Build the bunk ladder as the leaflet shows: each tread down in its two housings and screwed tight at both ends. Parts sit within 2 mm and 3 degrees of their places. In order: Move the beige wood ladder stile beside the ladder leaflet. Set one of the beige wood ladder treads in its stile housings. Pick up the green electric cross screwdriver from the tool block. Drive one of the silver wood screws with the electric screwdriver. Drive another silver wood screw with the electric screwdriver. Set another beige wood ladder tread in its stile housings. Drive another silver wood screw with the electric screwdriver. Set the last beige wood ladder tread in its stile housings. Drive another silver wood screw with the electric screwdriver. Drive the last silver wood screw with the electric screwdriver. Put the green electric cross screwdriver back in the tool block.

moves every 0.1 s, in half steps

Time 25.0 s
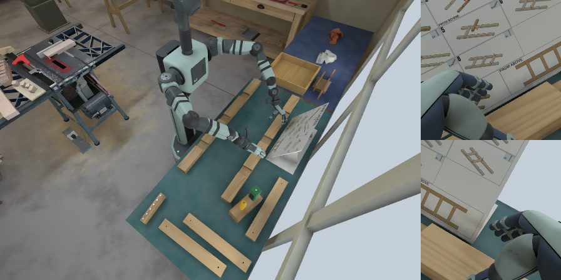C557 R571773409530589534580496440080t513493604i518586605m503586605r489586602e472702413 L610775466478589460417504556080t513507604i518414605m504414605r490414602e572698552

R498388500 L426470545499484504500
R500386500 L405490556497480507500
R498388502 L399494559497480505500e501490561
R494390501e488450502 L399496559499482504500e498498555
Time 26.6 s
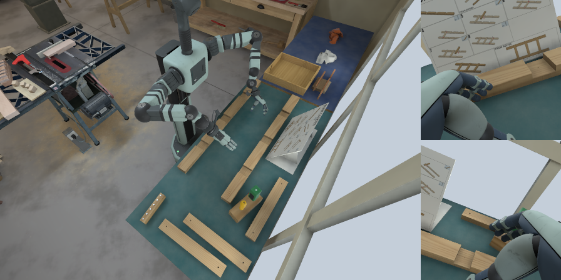C557 R520724394536589529566498425080t513493604i518586605m503586605r489586602e420681408 L580772483482587454407500537080t513507604i518414605m504414605r490414602e572691572

R393496473500512502500
R391498473500512502500 L498500502
R391498473500512502500
R393498473502512502500
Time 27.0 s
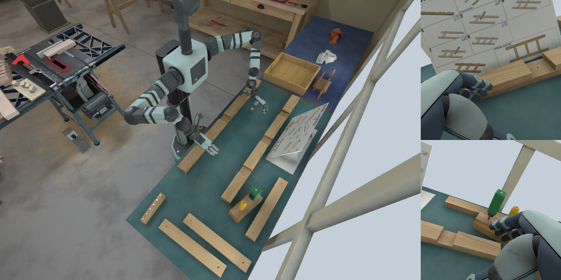C557 R497724388538589526559499419080t513493604i518586605m503586605r489586602e402692413 L580772483482587454407500537080t513507604i518414605m504414605r490414602e572691572

R401500474502510502500
R437500485500506502500
hold
R498498502
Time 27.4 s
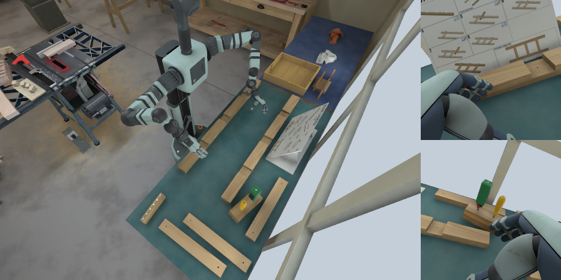C557 R486724384539589525556499417080t513493604i518586605m503586605r489586602e395700417 L580772483482587454407500537080t513507604i518414605m504414605r490414602e572691572

hold
hold
hold
B502498499
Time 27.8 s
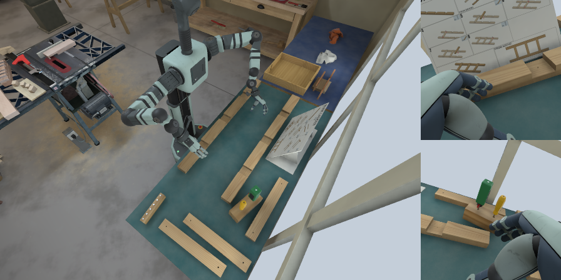C557 R486724384538589525556500417080t513493604i518586605m503586605r489586602e395700417 L580772483482587454407500537080t513507604i518414605m504414605r490414602e572691572

B507493496
B514485491
B522477486
B529469482
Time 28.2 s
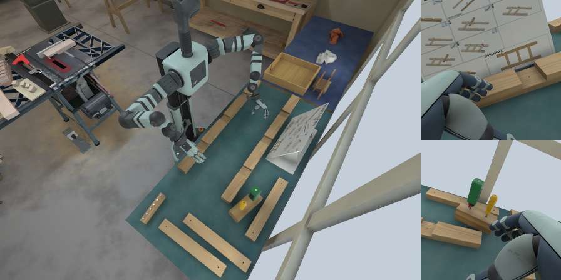C557 R483724375539589523553499415080t513493604i518586605m503586605r489586602e393700410 L580772470480587454408501540080t513507604i518414605m504414605r490414602e574691561

B535463479
B540457475
B544454473
B546451472
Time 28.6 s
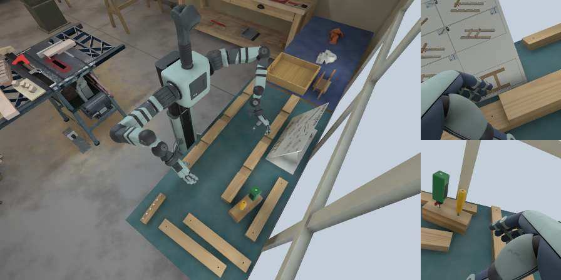C557 R474724347541589521547499412080t513493604i518586605m503586605r489586602e388700391 L578772435477587456412500547080t513507604i518414605m504414605r490414602e579691529

B546450471
B545450471
B545451472
B542455474
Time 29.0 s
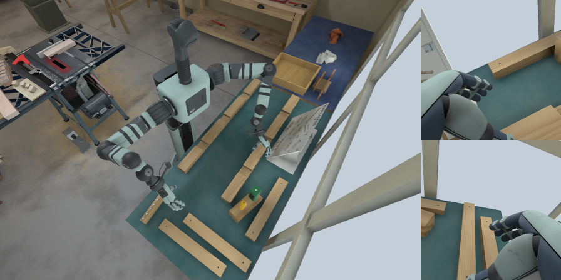C557 R462725321542589518540500408080t513493604i518586605m503586605r489586602e379700369 L573772401474587458415500553080t513507604i518414605m504414605r490414602e581691491

B538459476
B533466480
B527472484
B520479487
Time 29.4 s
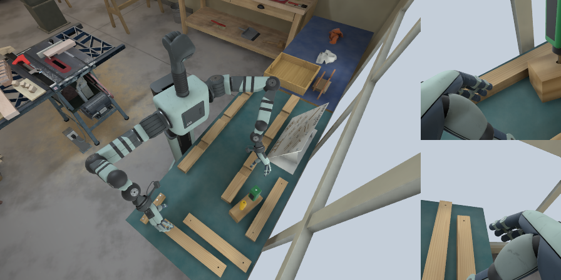C557 R451725298543589515534500406080t513493604i518586605m503586605r489586602e371700353 L566773371471587460419500559080t513507604i518414605m504414605r490414602e580691462

B512487492
hold
hold
hold
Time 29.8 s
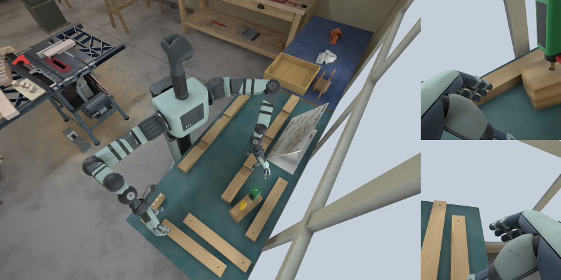C557 R449724296543589515533499406080t513493604i518586605m503586605r489586602e369700350 L565772368471587460420501560080t513507604i518414605m504414605r490414602e580691456

R503498504
hold
hold
hold
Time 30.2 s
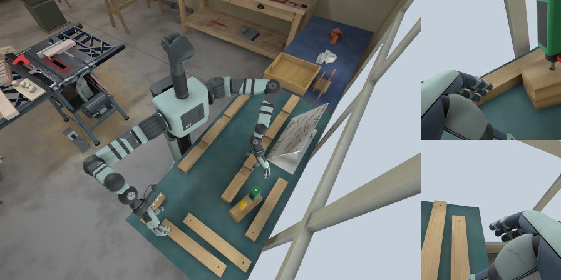C557 R449725295543589515533500406080t513493604i518586605m503586605r489586602e369700350 L565773367471587460420500560080t513507604i518414605m504414605r490414602e580691456

hold
hold
hold
L503500495t500499500m500501500
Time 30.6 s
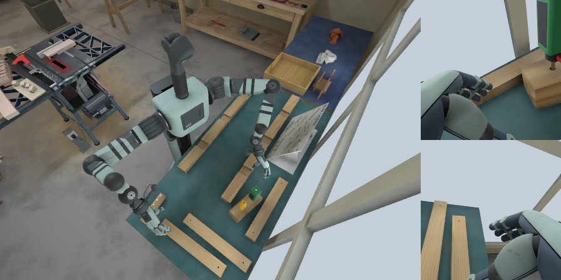C557 R449724296543589515533499406080t513493604i518586605m503586605r489586602e369700350 L565772368471587460420500560080t513507604i518414605m504414605r490414602e580691456

L521500465t500495500i500504500m500505500r500504500
L541500433t500494501i500502500m500502500r500505500
L550502416t500482502i500509502m500506501
L550502414t500499500i500501500m500502500r500501500
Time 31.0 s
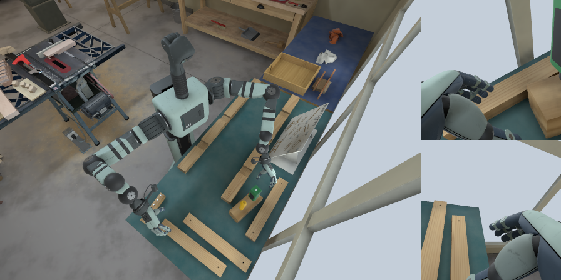C557 R449725296543589515533500406080t513493604i518586605m503586605r489586602e369700350 L574773353470587460420500560063t513496606i518420606m504419605r490419602e578691446

L552500414t500495500i500503500m500503500
L551502418t500507499i500498499m500499500
L543520431m500499500
L531534449
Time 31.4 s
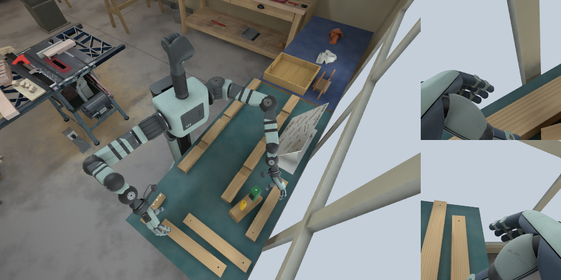C557 R449725296543589515533499406080t513493604i518586605m503586605r489586602e369700350 L584776337470587460420500560068t513500605i518419606m504419605r490418602e573696432

L517528475
hold
hold
Lt500501500
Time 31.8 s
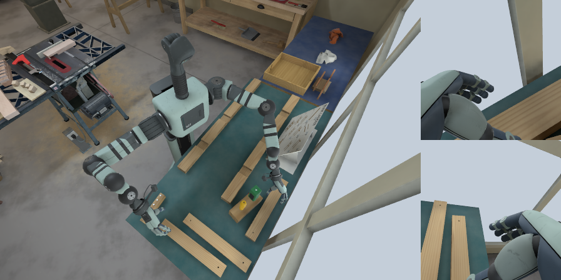C557 R449724296543589515533499406080t513493604i518586605m503586605r489586602e369700350 L585778334471587460420500559070t513502605i518419606m504419605r490418602e571699428

L501498504
hold
L502500502
hold
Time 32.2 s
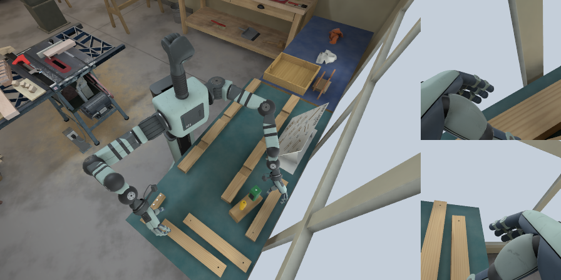C557 R449725296543589515533500406080t513493604i518586605m503586605r489586602e369700350 L585779334471587460420500559070t513502605i518419606m504419605r490418602e571699428

L503500504
hold
hold
hold
L499522504
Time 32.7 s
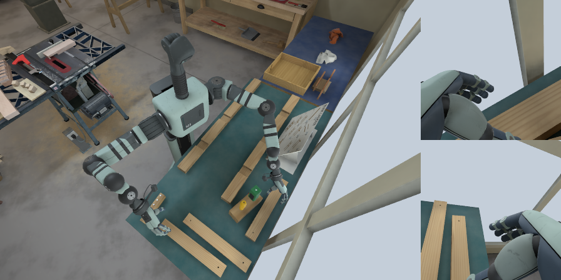C557 R449724296543589515533499406080t513493604i518586605m503586605r489586602e369700350 L586779334471587460420500559071t513502605i518419606m504419605r490418602e570700428

L499546506
L499562506
L501558504e488554490
L500548502
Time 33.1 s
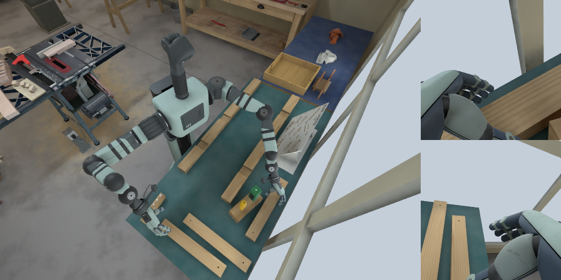C557 R449725296543589515533500406080t513493604i518586605m503586605r489586602e369700350 L586790335471587460420500560071t513502605i518419606m504419605r490418602e569708426

L500532502
L498516502498500500500
hold
hold
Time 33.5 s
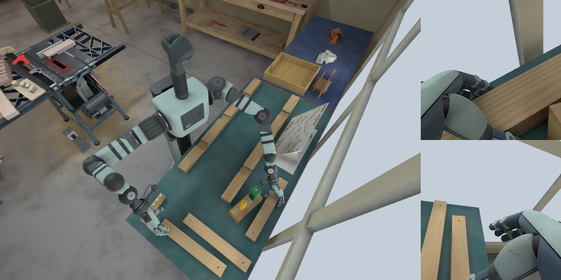C557 R449724296543589515533499406080t513493604i518586605m503586605r489586602e369700350 L586795335471587460420500560071t513502605i518419606m504419605r490418602e568712425

hold
hold
hold
L499498504
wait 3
Lt500497500i500502500m500504500r500503500
Lt500496500i500504500m500505500r500505500
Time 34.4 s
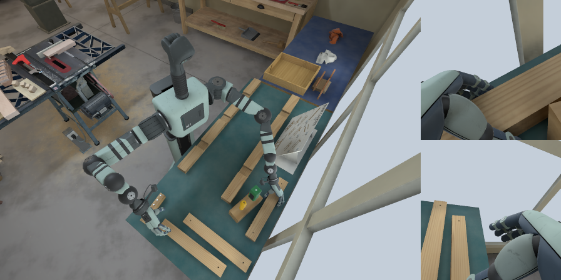C557 R449724296543589515533499406080t513493604i518586605m503586605r489586602e369700350 L585795335471587460420500559069t513502605i518420606m504420605r490419602e568712426

Lt500496500m500505500
Lt500496500i500503500m500505500r500505500
Lt500496500i500503500m500505500r500505500
Li500503500m500505500r500505500
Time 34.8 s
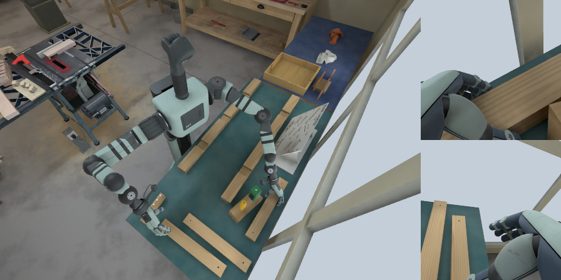C557 R449724296543589515533499406080t513493604i518586605m503586605r489586602e369700350 L585795335471587460420500559059t513497605i518424606m504426605r490425602e568712425

Lt500499500i500503500m500505500r500505500
Lt500502500i500503500m499500500r500505500
Li500504500r499500500
Lm500499500r500499500
Li500504500
Lt500494500i500502500m500502500r500501500
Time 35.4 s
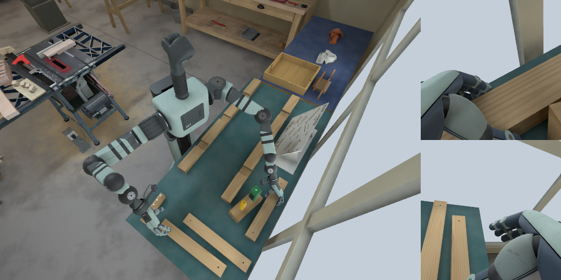C557 R449724296543589515533499406080t513493604i518586605m503586605r489586602e369700350 L585795335471587460420501559057t513498605i518429606m503428605r490428602e568712425

Lt501480499i500510499m500506499r500503500
Lt502468496i499517498m500510499r500504500
Lt502466494i499519497m500510498r500505500
Lt502465493i499521496m500512498r500506500
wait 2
L510498517
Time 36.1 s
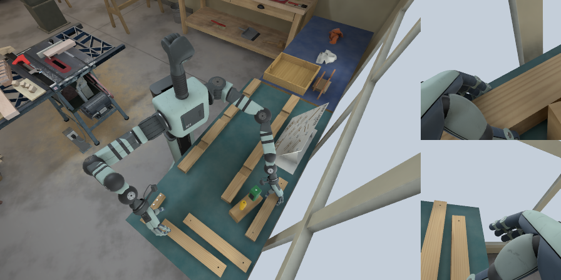C557 R449724296543589515533499406080t513493604i518586605m503586605r489586602e369700350 L585795335471587460420501560052t513495605i517430605m503430605r490430602e568712425

L518498530
L526498537
L525498535
L525496533
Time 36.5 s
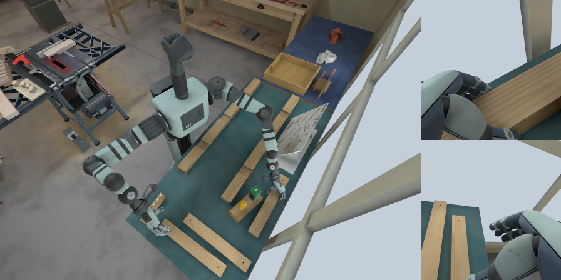C557 R449724296543589515533499406080t513493604i518586605m503586605r489586602e369700350 L590795341471587460420501560052t513495605i517430605m503430605r490430602e571711430

L521496531
L513496520
hold
hold
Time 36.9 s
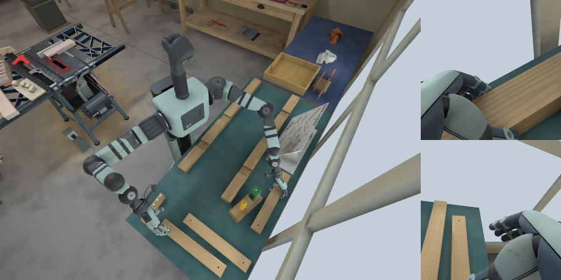C557 R449724296543589515533500406080t513493604i518586605m503586605r489586602e369700350 L593795344471587460420501559052t513495605i517430605m503430605r489430602e573710433

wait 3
L498496502
hold
hold
Lt500465493m501511498r500505499
hold
Lt500482498i500510499m501506499r500503500
Lt501500500i500500501m499500500r500500501
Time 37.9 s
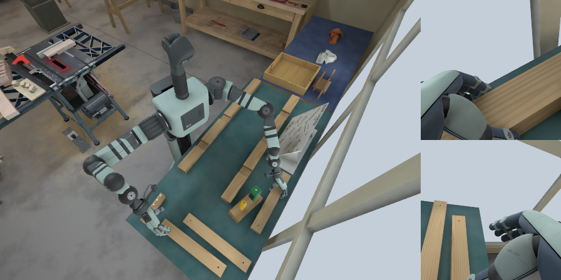C557 R449724296543589515533500406080t513493604i518586605m503586605r489586602e369700350 L592794344471587460420500559053t513496605i517430605m503430605r489430602e572710433

Li500499500m500499500r500499500
Lt501500500m500499500
Lt500499500i500499499m500499500r500499500
Lt500500501i500499500m500499500r500498500
Lt500504500i500495500m500495500r500495500
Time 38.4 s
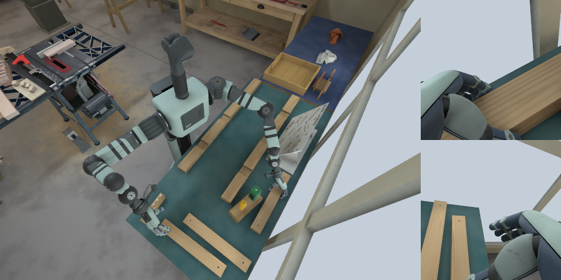C557 R449724296543589515533499406080t513493604i518586605m503586605r489586602e369700350 L592794344471587459420501559057t513498605i517428605m503428605r489428602e573710433

Lt500508500i500491500m500491500r500490500
Lt500506499
Lt500501500i501496500m501495500
hold
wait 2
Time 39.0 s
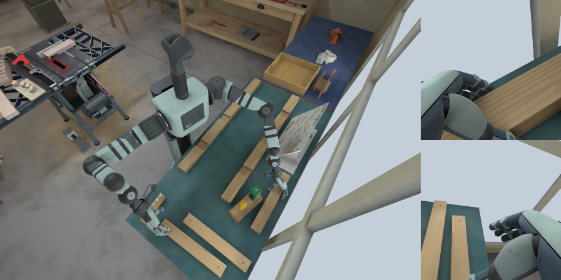C557 R449725296543589515533500406080t513493604i518586605m503586605r489586602e369700350 L592794344471587460420500559070t513502605i518419605m504419605r489418603e573710433

hold
L501500504
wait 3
L491498491500498500500
L481500479
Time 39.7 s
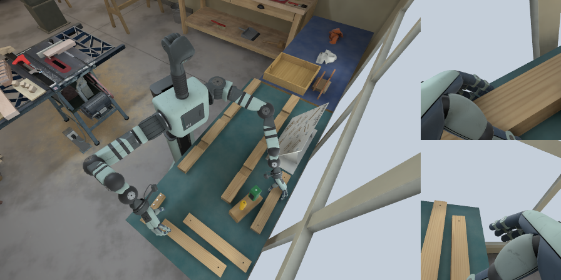C557 R449724296543589515533499406080t513493604i518586605m503586605r489586602e369700350 L591794343471587459419500559070t513502605i518419605m504419605r489418603e572710432

L476500471500498500500
L478500471
L478498471500498500500
L480500475
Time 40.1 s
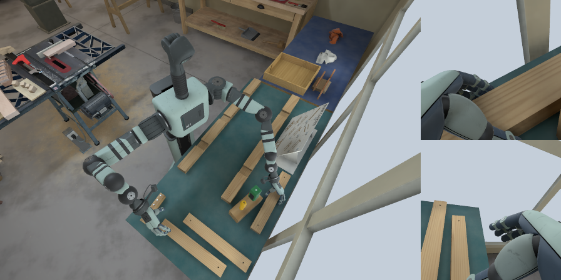C557 R449725296543589515533499406080t513493604i518586605m503586605r489586602e369700350 L587795336471587459418500558070t513502605i518419605m504419605r489418602e569711427

L486500486r501501500
hold
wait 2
Lt499499499i500503500m500503500r499503500
L500498502t499497499i500505500m500505500r499504500
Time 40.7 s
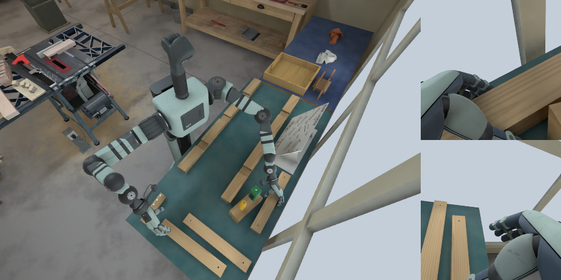C557 R449724296543589515533499406080t513493604i518586605m503586605r489586602e369700350 L585795335471587459418500558069t513502605i518420605m504419605r490419602e568712425

Li500505500m500505500r499505500
Lt500495500i500505500m500505500r500505500
Lt500494500i500505500m500505500r500505500
Lt500494500i500505500m500505500r500505500
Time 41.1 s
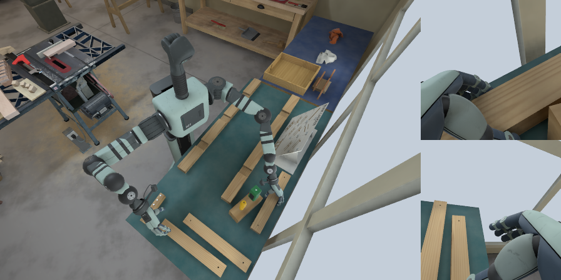C557 R449724296543589515533499406080t513493604i518586605m503586605r489586602e369700350 L585795335472587459418500558060t512498604i518426605m504425605r490423602e567712425

Lt500499500i500505500m500505500r500505500
Li500501500m500505500r500505500
Lt501486500i500506500m500503500r500506500
Lt502472497i500513499m500505499r500504500
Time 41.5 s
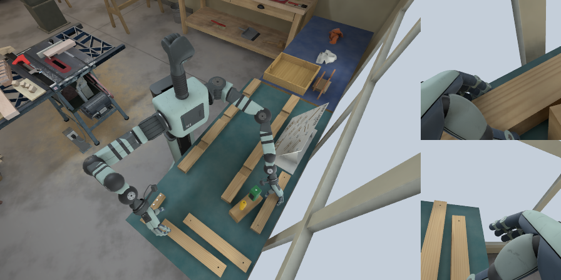C557 R449725296543589515533500406080t513493604i518586605m503586605r489586602e369700350 L586795335472587459418500558054t513496604i518429605m504429606r490429602e567712425

Lt503461492i499519497m500509498
Lt502463492i499519497m500510498r500504500
Li499521497m500511498
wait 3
L501482504
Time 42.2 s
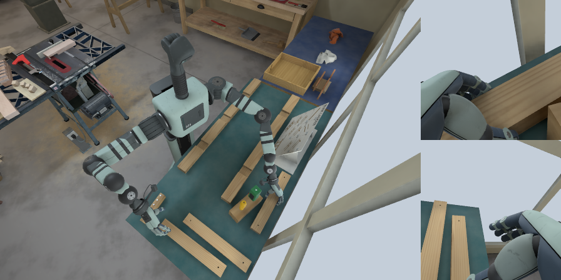C557 R449724296543589515533499406080t513493604i518586605m503586605r489586602e369700350 L585795335471587459419500558052t512494605i517430605m503429605r490429602e567712425

L503464504
L502436500
L498416502
L498402502
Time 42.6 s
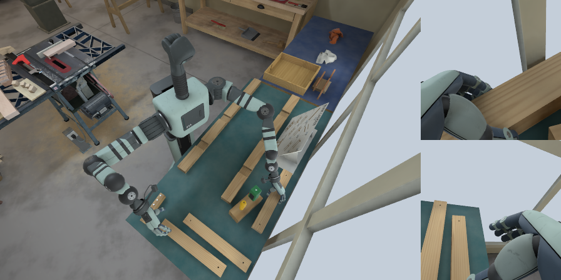C557 R450725296543589515533500406080t513493604i518586605m503586605r489586602e369700350 L586784335471587459418500558052t512494605i517429605m503429605r489429602e570703427

L501404504e511444519
L500400502e509448519
L500398502
L501396504
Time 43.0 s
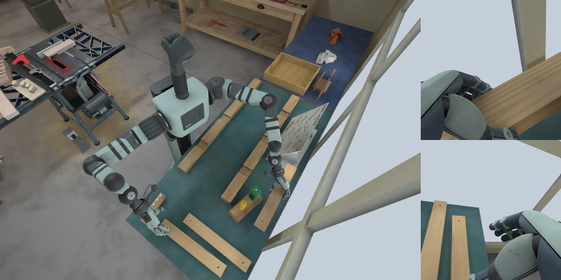C557 R449725296543589515533499406080t513493604i518586605m503586605r489586602e369700350 L586763335471587459418500558052t512494605i517429605m503429605r489429602e572691432

L499394504
L498394502
L500394502
L501394504
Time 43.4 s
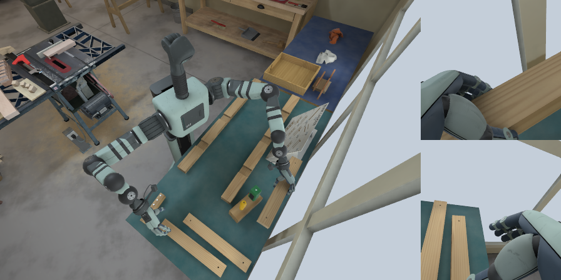C557 R449725296543589515533500406080t513493604i518586605m503586605r489586602e369700350 L585742335471586459418500558052t512494605i517429605m503429605r489429602e571678435

L499394504
L498394502
L500402502
L501436504
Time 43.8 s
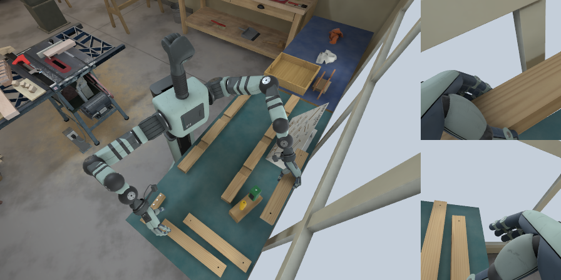C557 R449724296543589515533500406080t513493604i518586605m503586605r489586602e369700350 L585721335471586459418500558052t512494605i517429605m503429605r489429602e567668437

L499476504
hold
L503498504
hold
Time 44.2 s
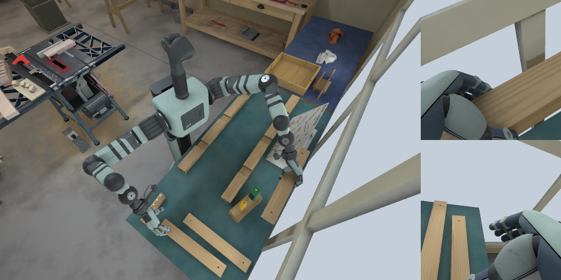C557 R449725296543589515533500406080t513493604i518586605m503586605r489586602e369700350 L585718335471586459418500558052t512494605i517429605m503429605r489429602e567666437

hold
hold
hold
L501496506
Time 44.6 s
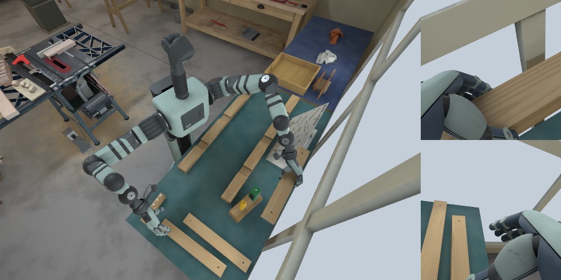C557 R449725296543589515533500406080t513493604i518586605m503586605r489586602e369700350 L585718335471586459418500558052t512494605i517429605m503429605r489429602e567666437

hold
hold
hold
B497500502
B487501510
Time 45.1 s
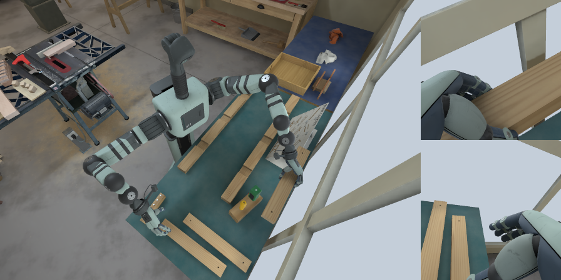C557 R450725296543589515533500406080t513493604i518586605m503586605r489586602e369700350 L585718335471586459418500558052t512494605i517429605m503429605r489429602e567666438

B472502520
L496492513500500498500 B459503530
L493488519 B448503538
B441503543
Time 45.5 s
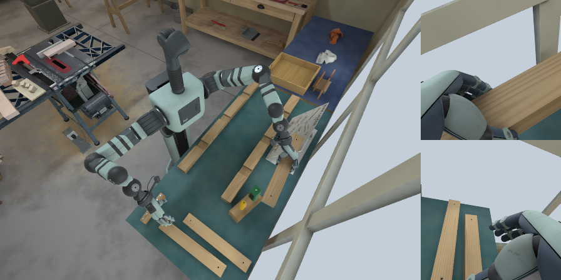C557 R452725308542589518541500409080t513493604i518586605m503586605r489586602e368701356 L585718358475587457414500551052t512494605i517429605m503429605r489429602e558666460

B438504545
B440504544
B446503540
B453502535
